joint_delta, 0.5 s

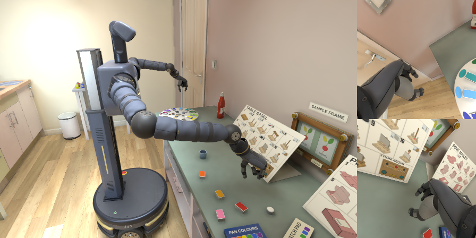R joints 67 71 -77 75 71 -45 24, 599 -539 66, -1 0 -100, 97 -23 -1, 24, tips 15 20 124, 15 73 125, 6 43 74, -10 40 66, -22 39 59. L joints 72 97 -78 117 62 -56 49, 450 486 148, 0 0 -100, -95 -32 0, 19, tips 16 -23 125, 15 -70 126, 7 -43 74, -10 -40 66, -21 -39 60. Torso joints 572. Base. Camera 242 -1135 604, 9 91 -41, 99 -11 -2

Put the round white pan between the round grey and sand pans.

R496419535228550515409499t500500500i500500500m500500500r500500500l500500500 L500500500500500500500501t500500500i500500500r500500500l500500500
